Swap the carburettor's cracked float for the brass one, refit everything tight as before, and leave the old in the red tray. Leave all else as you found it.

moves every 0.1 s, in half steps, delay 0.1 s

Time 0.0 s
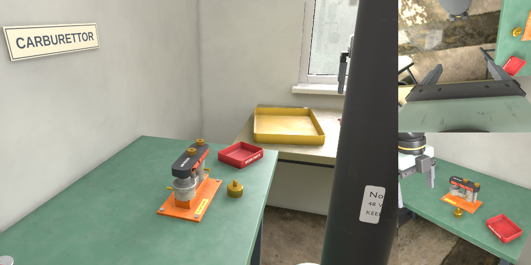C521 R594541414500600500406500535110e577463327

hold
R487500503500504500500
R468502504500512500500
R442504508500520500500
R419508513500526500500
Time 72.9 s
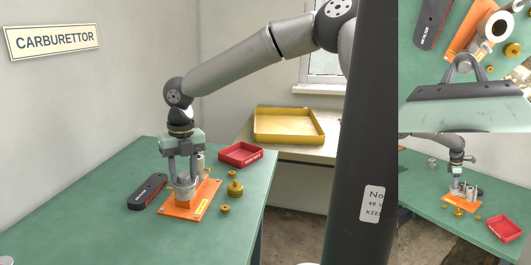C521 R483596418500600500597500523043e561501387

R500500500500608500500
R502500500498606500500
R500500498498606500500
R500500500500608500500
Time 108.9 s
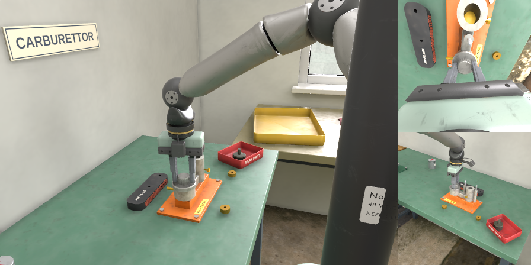C521 R483596417500600500597500474034e556497382

R502500500502606500500e483484479
R502500500502606500500
R502500500502606500500
R502500500502606500500
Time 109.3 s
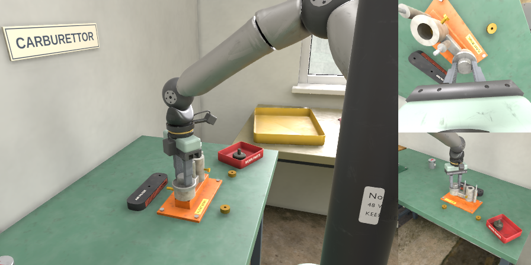C521 R483596417500600500547500412034e551493378

R502500500502606500500
R502500500502606500500
R502500500500606498500
R502500499500606498500
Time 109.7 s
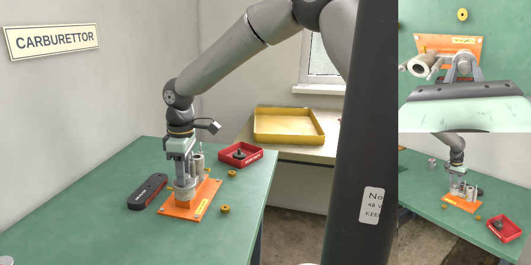C521 R483596418500600500468500405034e546490372

R502500499500606498500
R502500499500606498500
R502500499500606498500
R500500498500606498500
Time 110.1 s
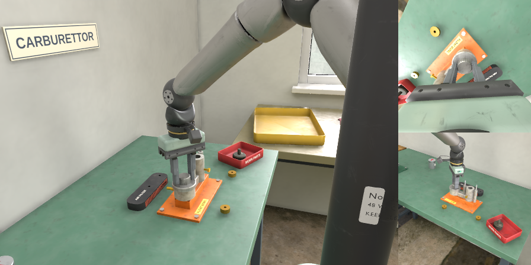C521 R483596418500600500409500459034e541488367

R500500498500606498500
R500500498500606500500
R500500498500606500500
R500500498500606500500
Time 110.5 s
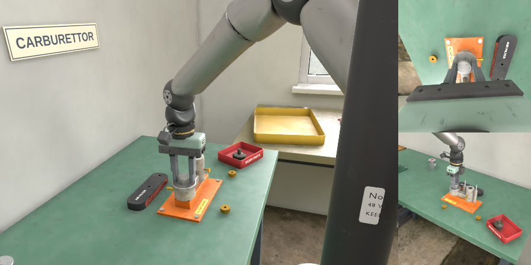C521 R483596418500600500408499539034e535487362

R500500498500606500500
R500500498500606500500
R498500500500606500500
R498500500500606500500
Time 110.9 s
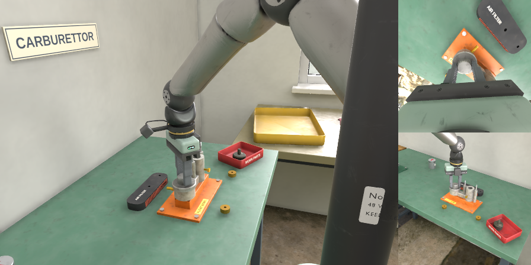C521 R484596418500600500456500590034e529487357

R498500500500606500500
R498500500500606500500
R500500500500604500500
R500500500500588500500
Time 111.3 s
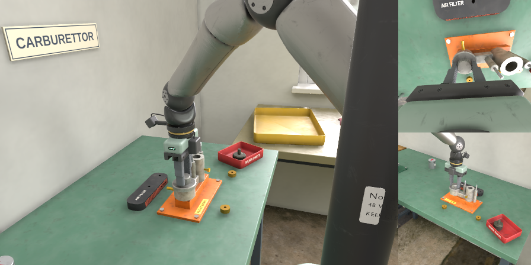C521 R484596418500600500546500589034e524488353

R500500500500548500500
hold
hold
R500500502500500500510
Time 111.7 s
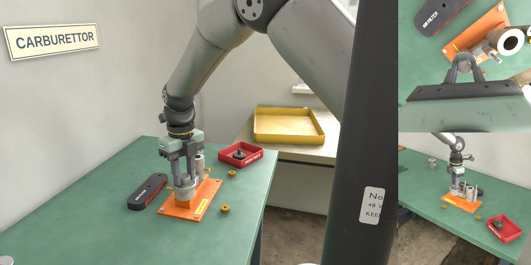C521 R484596417500600500577500563034e521489351

R500500502500500500509
R500500500500496500500
R500500498500464500500
R500500498500422500500
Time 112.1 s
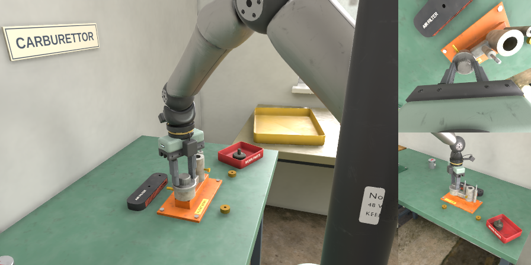C521 R483596418500600500577500564043e521489351

R502500500500402500500
R500500502500398500500
R498500501500398500500
R500500500500398500500
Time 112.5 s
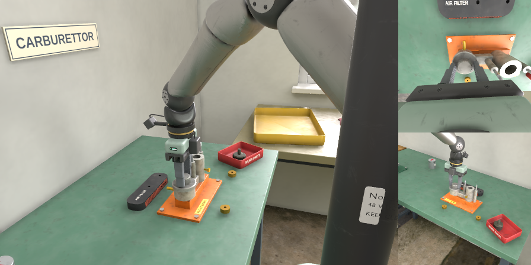C521 R484596418500600500519499598043e525488354

R500500500498398500500
R500500500498398500500
R500500500500398500500
R502500499500398500500
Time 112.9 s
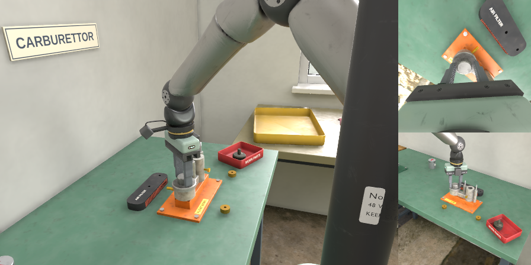C521 R483596418500600500444500583043e531488359

R500500500500398500500
R500500500498398500500
R500500500498398500500
R500502500500398500500
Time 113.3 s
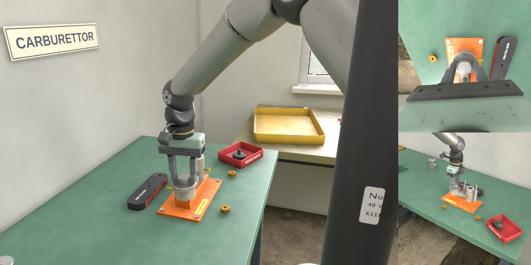C521 R483596417500600500402500518043e536488363

R500500500500398500500
R500500500500398500500
R500500500500398500500
R500500500500402500500
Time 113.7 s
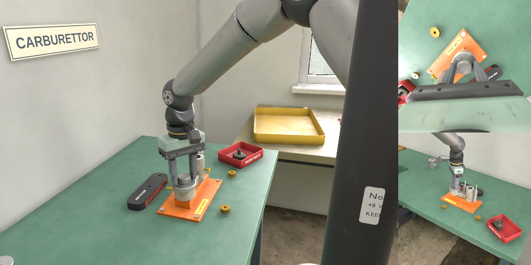C521 R483596418500600500418500442043e541489368

R500500500500434500500
R500500500500474500500
hold
R500500500500502500460
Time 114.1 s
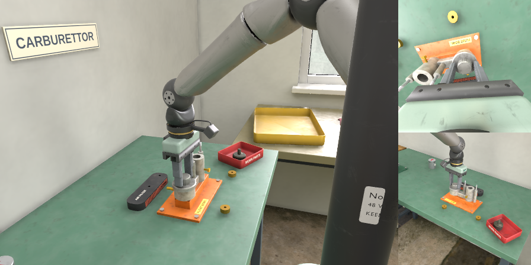C521 R483596418500600500456500410043e545490371

R500500500500502500460
R500500500500500500490
R500500500500500500490
R500500500500504500490
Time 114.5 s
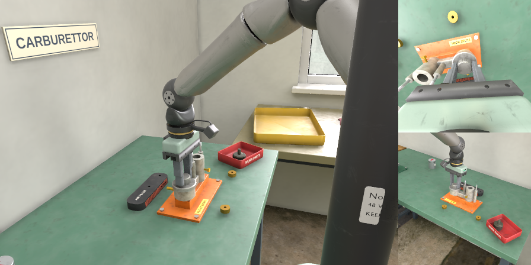C521 R483596418500600500456500410034e545490371

R500500500500536500500
R500500500500578500500
R500500500500598500500
R500500500500602500500
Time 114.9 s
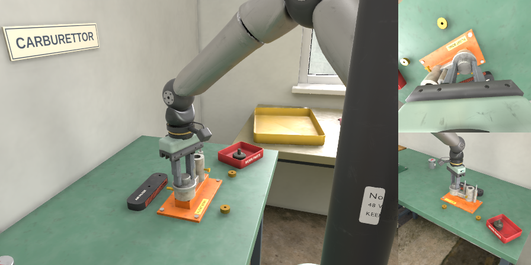C521 R483596418500600500424500435034e542489369

R500500500500602500500
R500500500500602500500
R500500500500602500500
R500500500500602500500
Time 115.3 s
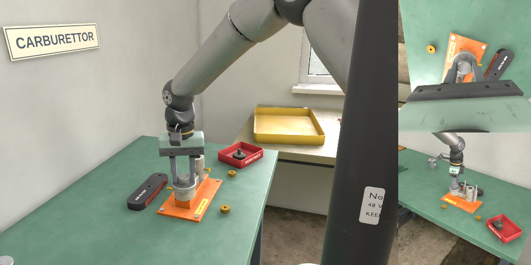C521 R483596418500600500400500508034e537488364

R500500500500602500500
R500500500500602500500
R500500500500602500500
R500500500500500500500
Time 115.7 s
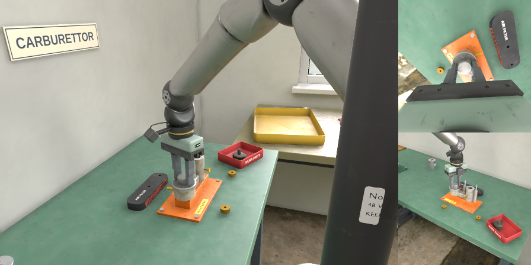C521 R483596418500600500434500575035e532488360

hold
hold
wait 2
R498500500500502500500
R498500500500526500500
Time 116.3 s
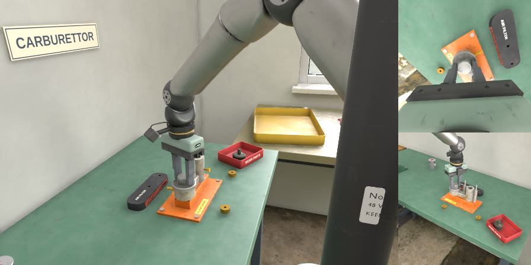C521 R484596418500600500428500569035e532488360

R498500500500552500500
R498500500500564500500
R498500500500562500500
R500500500500544500500
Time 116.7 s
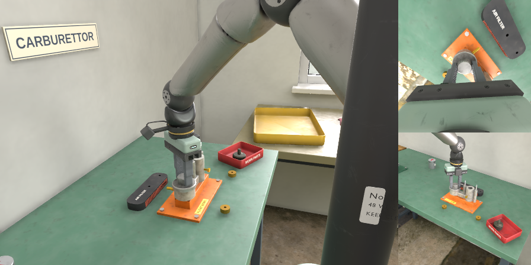C521 R483596418500600500447500585035e530488358

hold
hold
R500500500500508500514
hold
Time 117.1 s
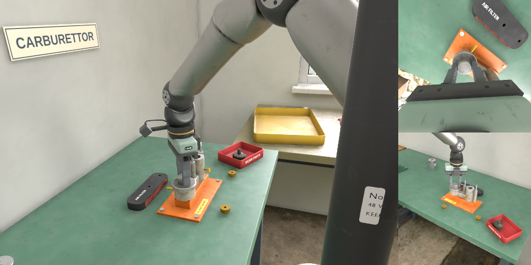C521 R483596418500600500466500594034e529488357

hold
hold
R500496500500500500500
R500480500500490500500
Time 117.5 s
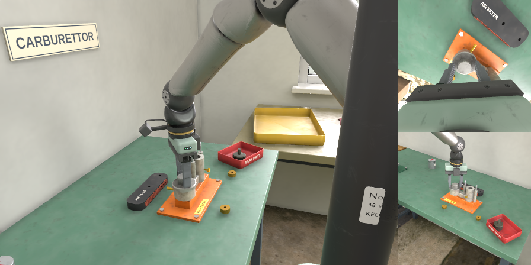C521 R483596418500600500469500595048e529488357

R498464501500480500500
R483458510500468500500
R461460523500458500500
R438478540500452500500
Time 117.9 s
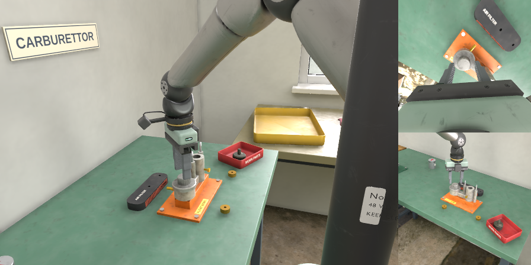C521 R482590418500600500455500589048e530486357

R421500550500452500524
R417526553500454500500
R422546548500454500500
R438566540500452500500
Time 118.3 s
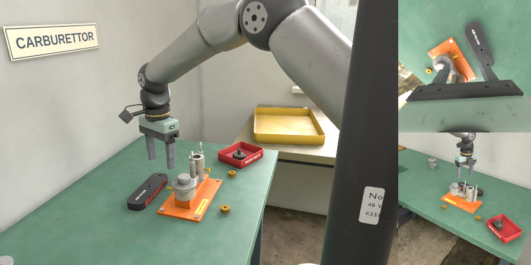C521 R466589429500600500426500567072e523499366

R455578530500454500500
R475570516501464502500
R488552505501474502500
R498524501500486500500
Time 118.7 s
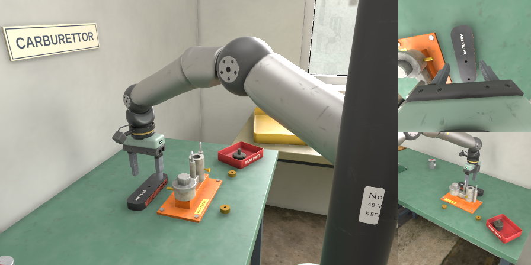C521 R455604435500600500408501539072e516517375

hold
hold
R500500498
R500504500
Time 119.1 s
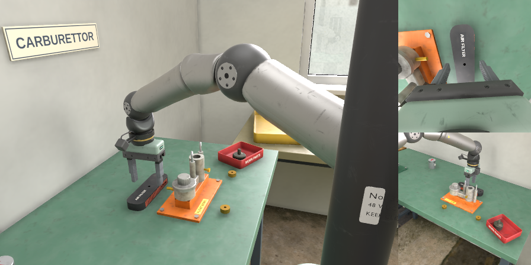C521 R455607436501600500406501533072e515519375

R500516500
R502530500500502500500
R502534500
R501528502502502500500
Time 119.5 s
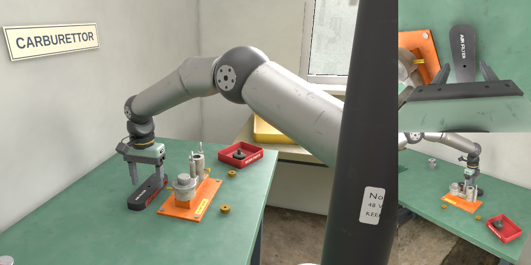C521 R455611435501600500406501534072e515521376

R500520502
R500512500
R500506500
hold
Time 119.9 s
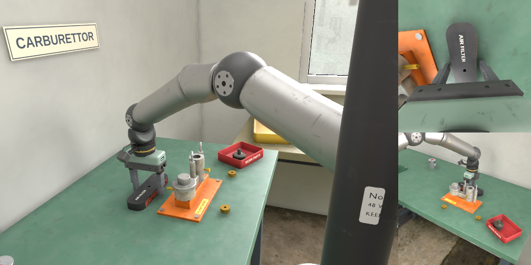C521 R455616436500600500406500535072e514523376

R500500500500500500460
R500500500500500500460
R500500500500500500460
R500500500500500500490
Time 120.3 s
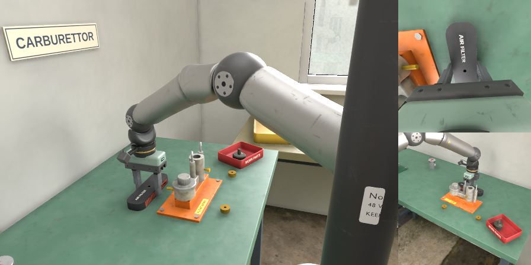C521 R455616436500600500406500535054e514523376

R500500500500500500490
R500500500500500500490
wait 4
R500480500
R502456500500500502500
R509430498
R517414496
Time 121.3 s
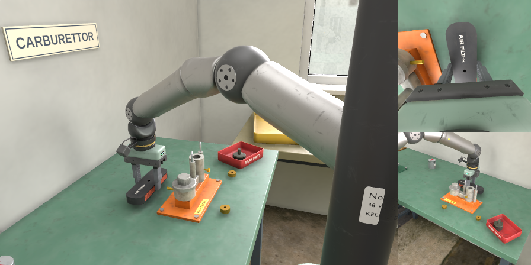C521 R456609436500600500406499535054e515520376

R528406495
R543410494
R558418492
R569428488
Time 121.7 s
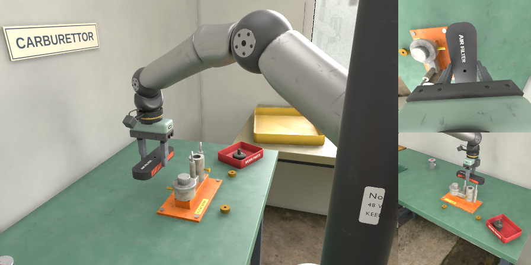C521 R464590435499600500406499535054e522506372

R579440489
R583454488
R577474488
R565492489
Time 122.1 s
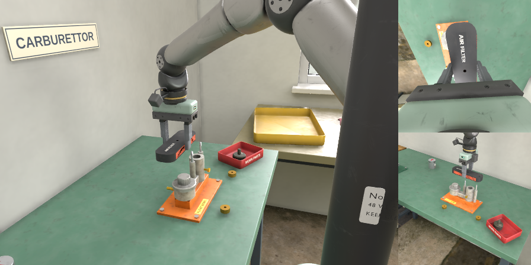C521 R481578432499600501406499535054e534491366

R538508495
R517514498
R502512499
hold
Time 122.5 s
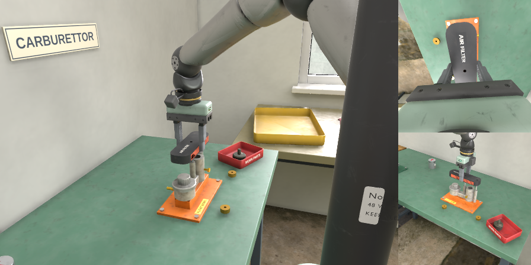C521 R488579431500600500406500535054e539486364

hold
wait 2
R500504502500502500500
R500508502
R500510502
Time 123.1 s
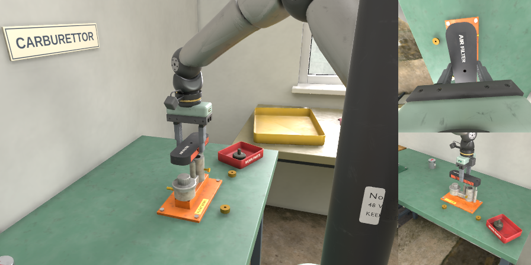C521 R488580431500600500407500535054e539487364

R500510500
R500512500
R500512500
R500510500
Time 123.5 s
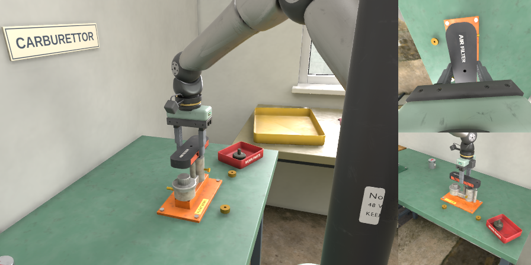C521 R488583431500600500407500535054e539487365

R500510500
R500510498
R500510498
R500510500
